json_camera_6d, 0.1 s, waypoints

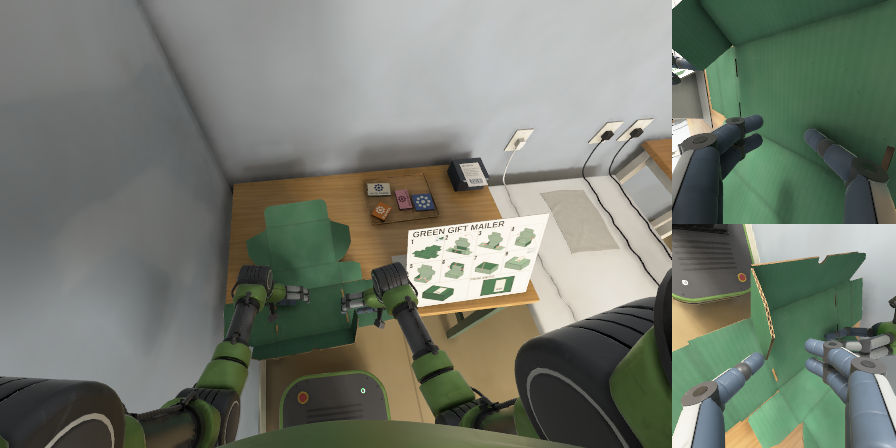R 52 257 940, -61 44 66, -80 -33 -51, 44, tips 0 -31 146, 12 31 147, -12 31 147. L -120 245 1001, 64 33 69, -76 39 52, 45, tips 0 31 145, 12 -31 147, -12 -31 147. Base. Camera 1023, 0 -51 -86
{"right": {"position": [0.052, 0.257, 0.940], "rotation": [0.006, 0.836, -0.549, -0.795, -0.329, -0.509], "gripper": 0.044, "thumb": [0.000, -0.031, 0.146], "index": [0.012, 0.031, 0.147], "middle": [-0.012, 0.031, 0.147]}, "left": {"position": [-0.120, 0.245, 1.001], "rotation": [0.098, 0.860, -0.501, -0.761, 0.389, 0.519], "gripper": 0.045, "thumb": [0.000, 0.031, 0.145], "index": [0.012, -0.031, 0.147], "middle": [-0.012, -0.031, 0.147]}, "base": [0.000, 0.000, 0.000]}

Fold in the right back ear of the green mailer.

{"right": {"position": [0.087, 0.230, 0.966], "rotation": [0.162, 0.849, -0.504, -0.799, -0.186, -0.571], "gripper": 0.046, "thumb": [0.000, -0.032, 0.145], "index": [0.012, 0.031, 0.147], "middle": [-0.012, 0.031, 0.147]}, "left": {"position": [-0.123, 0.255, 1.006], "rotation": [0.107, 0.852, -0.513, -0.757, 0.404, 0.513], "gripper": 0.078, "thumb": [0.000, 0.063, 0.144], "index": [0.012, -0.031, 0.147], "middle": [-0.012, -0.031, 0.147]}, "base": [0.000, 0.000, 0.000]}
